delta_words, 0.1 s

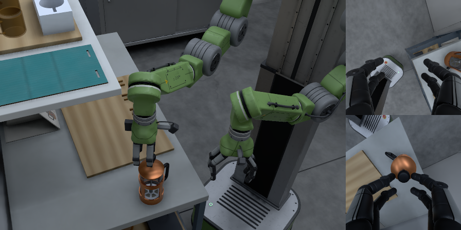R -43 859 721, 0 100 0, -6 0 -100, 33, tips 19 -24 147, 18 24 147, -18 24 146, -18 -24 146. L 211 914 707, -3 99 -13, -100 -3 2, 86, tips 18 51 146, 18 -51 147, -18 -51 147, -18 51 147. Base. Camera 1901, 3 69 72, 100 -4 0

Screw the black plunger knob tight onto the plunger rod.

R right 2 near 8 ccw 29 open 1t500500500i500501500m500499500r500501500 L left 22 away 9 tipnear 1 ccw 12 tipleft 1 open 1t500500500i500500500m500500500r500500500 B500500500
